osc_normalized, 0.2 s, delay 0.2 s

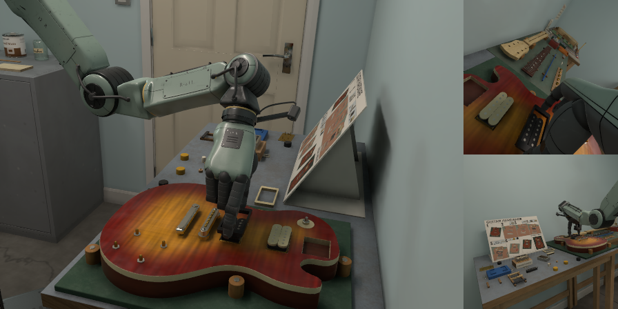R 366 -593 96, 0 0 -100, -70 -71 0, 57, tips 20 5 149, 20 109 150, 8 54 77, -14 52 69. Base. Camera 8 -1155 498, 48 79 -39, 86 -50 5

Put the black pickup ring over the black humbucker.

[0.000, 0.004, -0.022, 0.002, -0.014, -0.001, 0.27, 0.000, 0.000, 0.000, 0.000, 0.000, 0.000, 0.000, 0.000, 0.000, 0.000, 0.000, 0.000, 0.000, 0.000, 0.000]
